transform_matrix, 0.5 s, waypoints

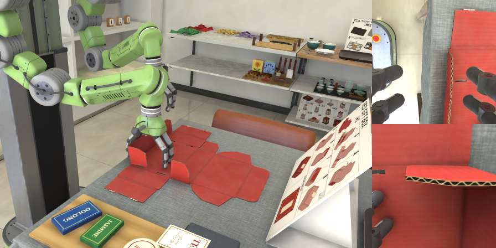R 459 -46 18, -1 1 -100, -100 -4 1, 110, tips 19 -64 146, 18 63 146, -18 63 146, -18 -58 147. L 364 156 102, 19 0 -98, 98 4 19, 69, tips 19 43 145, 18 -42 145, -18 -43 145, -18 43 146. Base. Camera 949 -790 551, -40 81 -42, 88 47 6
right matrix: 0.044 -0.999 -0.010 0.459 -0.999 -0.044 0.013 -0.046 -0.013 0.010 -1.000 0.018; gripper: 0.110; thumb: 0.019 -0.064 0.146; index: 0.018 0.063 0.146; middle: -0.018 0.063 0.146; ring: -0.018 -0.058 0.147
left matrix: -0.044 0.981 0.191 0.364 0.999 0.045 0.001 0.156 -0.008 0.191 -0.982 0.102; gripper: 0.069; thumb: 0.019 0.043 0.145; index: 0.018 -0.042 0.145; middle: -0.018 -0.043 0.145; ring: -0.018 0.043 0.146
base: 0.000 0.000 0.000

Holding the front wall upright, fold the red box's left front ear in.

right matrix: 0.046 -0.998 -0.051 0.458 -0.999 -0.046 -0.001 -0.047 -0.002 0.051 -0.999 0.006; gripper: 0.108; thumb: 0.019 -0.063 0.147; index: 0.018 0.062 0.146; middle: -0.018 0.063 0.147; ring: -0.018 -0.071 0.145
left matrix: -0.048 0.940 0.337 0.314 0.999 0.045 0.017 0.172 0.001 0.337 -0.941 0.037; index: 0.018 -0.043 0.145
